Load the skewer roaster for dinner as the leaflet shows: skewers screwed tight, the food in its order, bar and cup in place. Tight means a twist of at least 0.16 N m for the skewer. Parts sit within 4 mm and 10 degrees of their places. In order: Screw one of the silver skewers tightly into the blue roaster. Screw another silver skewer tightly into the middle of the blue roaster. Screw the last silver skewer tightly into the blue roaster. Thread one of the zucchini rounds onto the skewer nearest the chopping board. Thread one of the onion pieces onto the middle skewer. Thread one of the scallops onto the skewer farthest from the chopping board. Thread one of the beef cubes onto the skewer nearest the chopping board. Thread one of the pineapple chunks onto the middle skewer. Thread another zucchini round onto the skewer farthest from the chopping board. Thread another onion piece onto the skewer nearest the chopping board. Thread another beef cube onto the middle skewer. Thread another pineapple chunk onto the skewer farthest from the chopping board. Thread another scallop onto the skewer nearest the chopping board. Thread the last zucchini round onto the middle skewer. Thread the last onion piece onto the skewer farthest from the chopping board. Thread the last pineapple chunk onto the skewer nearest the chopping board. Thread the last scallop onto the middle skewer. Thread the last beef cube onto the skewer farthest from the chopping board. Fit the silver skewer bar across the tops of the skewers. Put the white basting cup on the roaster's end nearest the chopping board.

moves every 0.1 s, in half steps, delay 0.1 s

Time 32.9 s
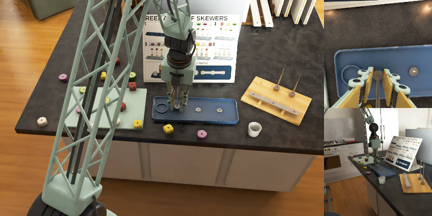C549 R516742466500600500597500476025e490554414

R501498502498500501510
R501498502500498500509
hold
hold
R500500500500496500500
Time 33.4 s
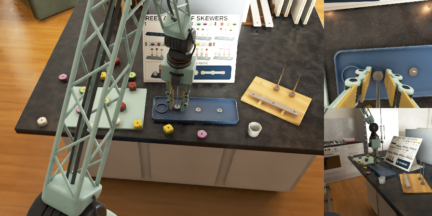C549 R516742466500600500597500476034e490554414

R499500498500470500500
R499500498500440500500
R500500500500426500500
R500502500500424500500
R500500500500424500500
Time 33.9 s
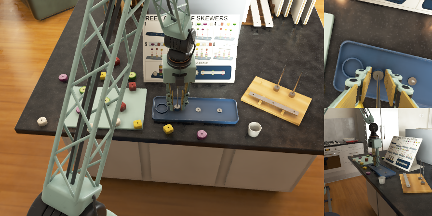C549 R516742466500600500599500511034e490554414

R500500500500424500500
R500500500500424500500
R500500500500424500500
R500500500498424501500
R500500500500424500500
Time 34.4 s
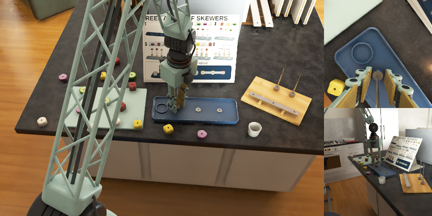C549 R516742466500600500568500574034e490554414

R500500500500424500500
R500500500500424500500
R500500500500426500500
R500500500500424500500
R500498500500424500500
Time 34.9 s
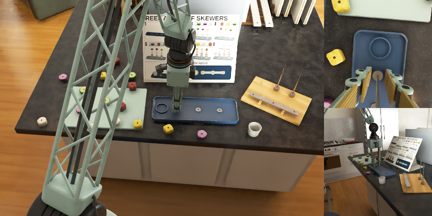C549 R516742466500600500504500600034e491554414

R500500500500424500500
R500502500500424500500
R500500500500426500500
R500500500500426500500
R500500500500430500500
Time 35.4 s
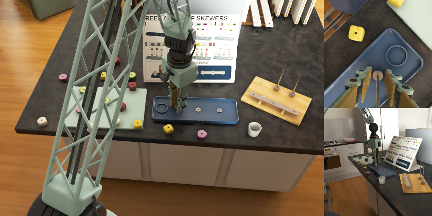C549 R516742466500600500438500578034e491554414

R500500500500456500500
R500500500500484500500
hold
hold
R500500500500502500466
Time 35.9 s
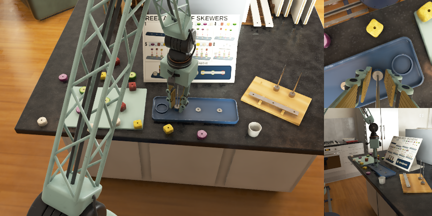C549 R516742466500600500415500553034e491554414

hold
hold
hold
R501500502500504500500
R501500502500530500500
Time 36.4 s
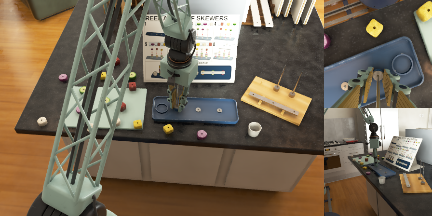C549 R516742466500600500415500553026e491554414

R500500500500560500500
R500500500500574500500
R500500500500576500500
R500500500500576500500
R500500500500576500500
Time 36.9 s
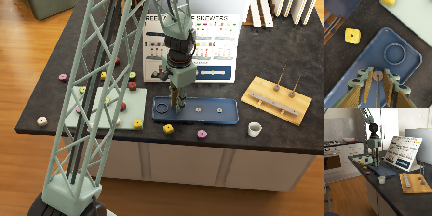C549 R516742466500600500452500588026e491554414

R500500500500576500500
R500500500500576500500
R500500500500576500500
R500500500500576500500
R500500500500576500500
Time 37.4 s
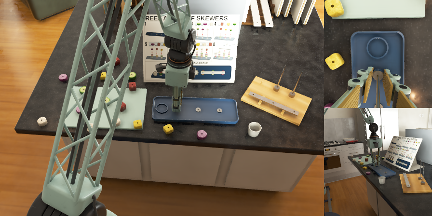C549 R516742466500600500520500598026e491554414

R500500500500576500500
R500500500500576500500
R500500500500576500500
R500500500500578500500
R500500500500578500500
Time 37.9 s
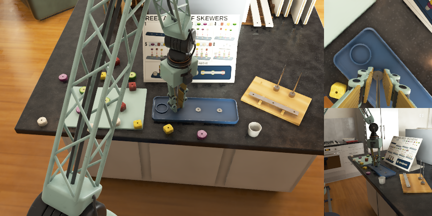C549 R516742466500600500583500556026e491554414

R500500500500578500500
R500500500500576500500
R500500500500576500500
R500500500500572500500
R500500500500546500500
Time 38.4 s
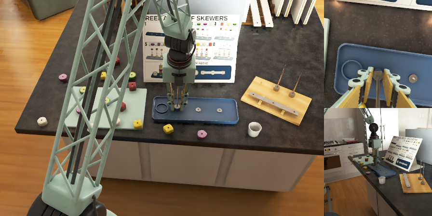C549 R516742466500600500600500496025e491554414

hold
R500500500500504500500
hold
hold
R500500500500502500525
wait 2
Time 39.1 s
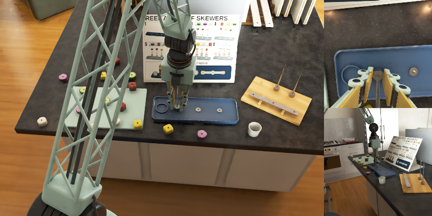C549 R516742466500600500597500476025e491554414

hold
R500500500500500500500
hold
R500494500
R500468500500496500500
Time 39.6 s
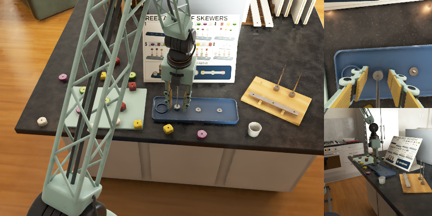C549 R516742466500600500597500476051e491554414

R500438500500486500500
R500408500500460500500
R501394502500436500500
R500388500498424501500
R500388500498420501500
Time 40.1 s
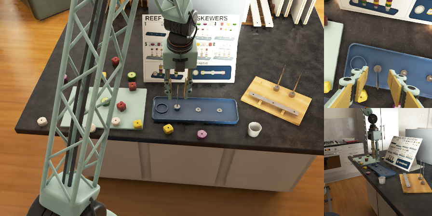C549 R516724466501600501600499502051e485544402

R510388502498420501500
R521394504498422501500
R549416512496424502500
R571442520496426502500
R591470524498428501500
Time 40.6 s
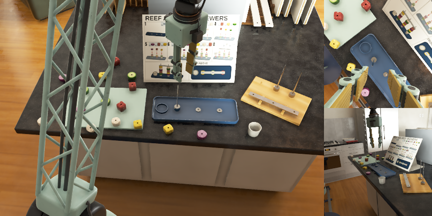C549 R523694467500600501569499573051e479535386

R598490526498428501500
R602504526499428498500
R605510527499428498500
R602508524501430497500
R603508528503430497500
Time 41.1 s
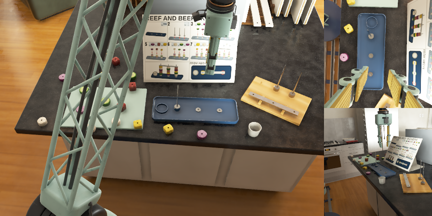C549 R549692474498600500509500600051e493542392

R602508526502428495500
R602508526500428496500
R604510525500428496500
R605510527503428497500
R607508526503426497500
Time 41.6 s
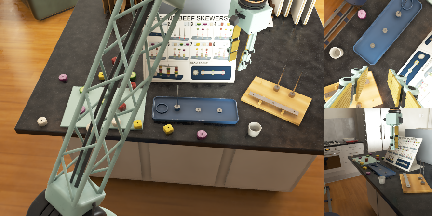C549 R576694481499600499446500584051e509553400

R608510528503426497500
R609510527503424497500
R607510526503424497500
R607510526502426495500
R607512526502426495500
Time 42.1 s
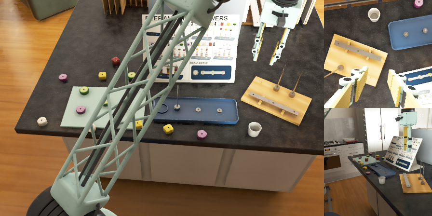C549 R603695488498600500405498530051e527568407

R607514526503426497500
R593522524503438497500
R573532519502460495500
R546526511502480495500
R519514505
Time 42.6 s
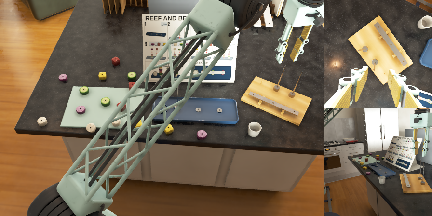C549 R626699493499600499402498478051e543589414

hold
hold
R501506502
R501528502
R501552502
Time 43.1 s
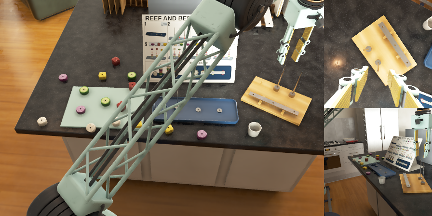C549 R628700494500600500403500477051e544591414

R500580500
R500594500
R500600500
R500600500
R500596500
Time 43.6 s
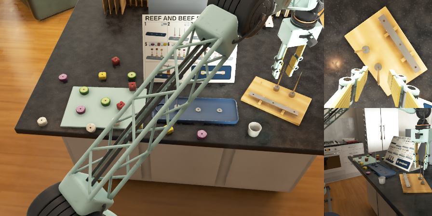C549 R628724494499600500403499477051e547598417

R500590500
R500568500
R500544500
R500518500
R500506500
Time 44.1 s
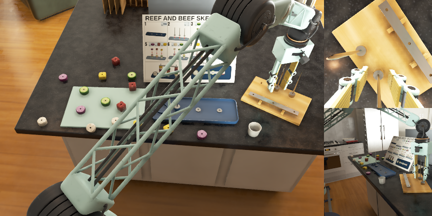C549 R628742494500600500403500477051e551606420

hold
hold
R500498500500500500460
R500498500500500500460
R500500500500500500460
hold
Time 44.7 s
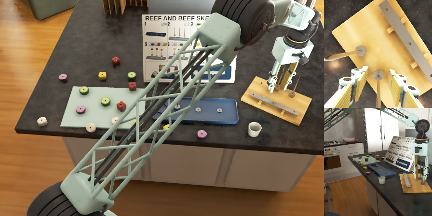C549 R628742494500600500403500477051e550606420

R500500500500500500461
hold
hold
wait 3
R500476500
R496450500500496500500
